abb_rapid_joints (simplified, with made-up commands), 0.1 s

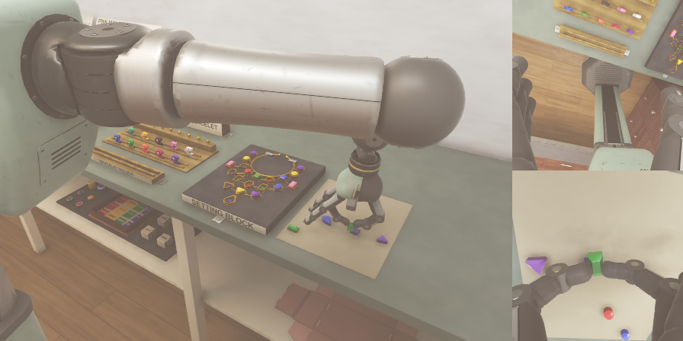R joints 94 89 -111 103 -72 -1 13, 375 -528 36, 0 6 -100, 0 100 6, 7, tips 0 -14 129, 23 91 138, 0 11 131, -23 91 138. L joints 152 5 -140 72 -84 69 -139, 541 142 495, 0 0 -100, 0 -100 0, 126, tips 0 76 145, 23 -74 147, 0 -74 147, -23 -74 147. Torso joints 728. Base. Camera -313 -558 589, 80 29 -53, 33 -94 -1
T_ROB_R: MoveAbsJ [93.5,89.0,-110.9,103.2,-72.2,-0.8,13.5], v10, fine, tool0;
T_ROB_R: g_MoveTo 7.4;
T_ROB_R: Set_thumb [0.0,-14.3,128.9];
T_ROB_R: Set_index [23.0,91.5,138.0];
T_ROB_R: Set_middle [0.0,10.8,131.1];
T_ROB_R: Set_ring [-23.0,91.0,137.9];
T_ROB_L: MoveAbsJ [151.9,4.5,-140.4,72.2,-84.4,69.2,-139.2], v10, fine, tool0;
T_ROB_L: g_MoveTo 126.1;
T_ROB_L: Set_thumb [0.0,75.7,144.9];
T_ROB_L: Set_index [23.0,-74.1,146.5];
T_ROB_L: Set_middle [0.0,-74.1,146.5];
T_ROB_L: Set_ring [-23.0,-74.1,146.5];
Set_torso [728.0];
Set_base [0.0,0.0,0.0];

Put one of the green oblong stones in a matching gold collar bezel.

T_ROB_R: MoveAbsJ [92.8,84.8,-109.3,107.9,-72.8,-1.9,24.6], v300, fine, tool0;
T_ROB_R: g_MoveTo 0.0;
T_ROB_R: Set_thumb [0.0,-11.4,127.1];
T_ROB_R: Set_index [23.0,89.4,139.0];
T_ROB_R: Set_middle [0.0,7.4,129.5];
T_ROB_R: Set_ring [-23.0,89.1,139.5];
T_ROB_L: MoveAbsJ [151.9,4.5,-140.3,72.3,-84.4,69.1,-139.2], v10, fine, tool0;
